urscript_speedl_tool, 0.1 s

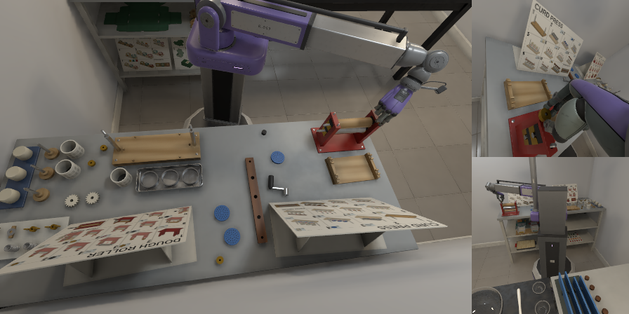R 610 670 499, -1 100 -1, -66 -1 -75, 11, tips 9 33 121, 24 61 123, 6 55 121, -8 28 65, -17 31 57. Base. Camera 1705, 6 90 43, 100 -7 0

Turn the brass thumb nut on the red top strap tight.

speedl(in_tool([0.000, 0.000, 0.000, -0.01, 0.07, 0.58]), a=5)
rq_move(254)
set_thumb([-0.098, -0.028, 0.025])
set_index([0.012, 0.040, 0.020])
set_middle([-0.007, -0.030, -0.017])
set_ring([0.000, 0.000, 0.000])
set_little([0.000, 0.000, 0.000])
set_base([0.000, 0.000, 0.00])
